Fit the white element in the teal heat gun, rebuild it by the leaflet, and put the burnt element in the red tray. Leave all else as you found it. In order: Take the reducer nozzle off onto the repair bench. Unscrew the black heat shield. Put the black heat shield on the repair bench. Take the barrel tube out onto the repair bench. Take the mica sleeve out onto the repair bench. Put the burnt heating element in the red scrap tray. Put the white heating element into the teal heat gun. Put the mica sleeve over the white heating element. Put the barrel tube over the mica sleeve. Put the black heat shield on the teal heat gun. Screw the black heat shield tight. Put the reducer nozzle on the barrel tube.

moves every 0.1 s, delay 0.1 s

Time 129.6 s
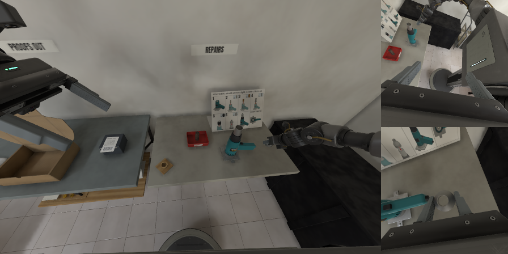C545 R622656374498585553600500504045e644562290 L455542295574567492501487401110e356538282

R464454499500496500500
R462456499500496500500
R460458499499496500500
R458460500499496500500
R455461501499496500500
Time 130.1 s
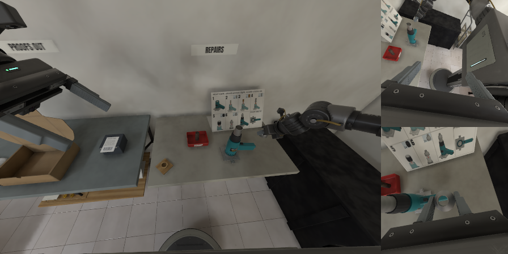C545 R601631373494585553599500511045e642549293 L455542295574567492501487401110e356538282

R453465500499496500500e482476519
R451468500500496500500
R450473501500496500500
R450479502500496500500
R458492502
